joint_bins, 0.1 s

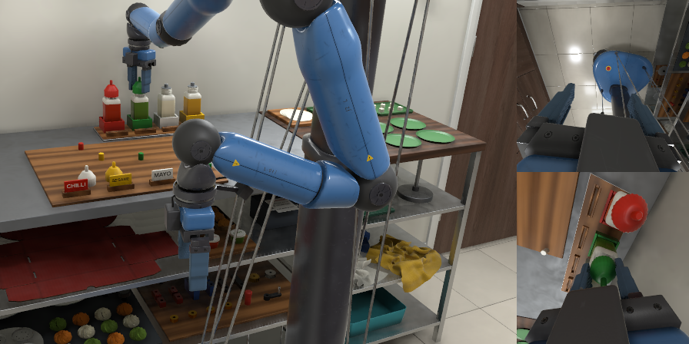R joints 79 53 40 0 -93 -122, 200 -833 143, 0 0 -100, 69 -73 0, 42. L joints 0 -33 145 0 -112 0, 222 217 114, 0 0 -100, 0 -100 0, 94. Torso joints 753. Base. Camera 405 1133 673, -28 -88 -38, -96 27 7

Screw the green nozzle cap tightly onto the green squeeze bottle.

128 128 129 128 128 168 104 128 128 128 128 128 128 255 128 128 128 128
